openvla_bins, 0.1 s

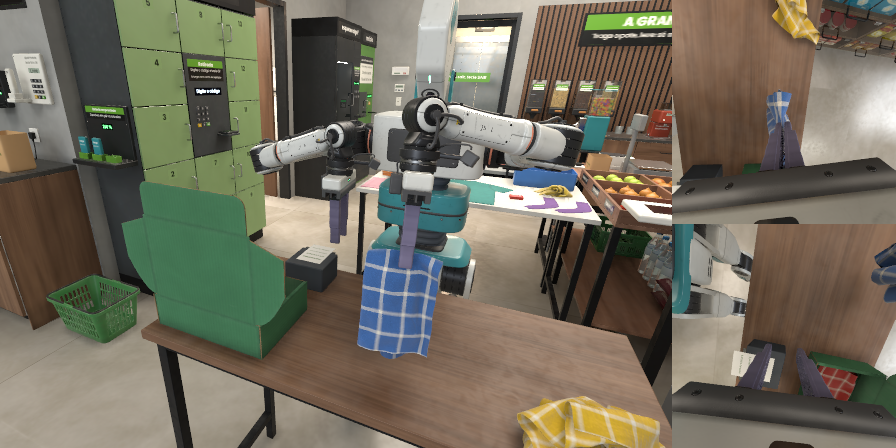R 7 28 958, -2 93 36, -33 34 -88, 45. L 129 67 672, -8 97 23, -16 21 -96, 3. Base. Camera 558, 2 -93 -36

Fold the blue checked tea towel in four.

128 128 128 128 128 128 90 127 129 126 127 140 132 6 128 128 128
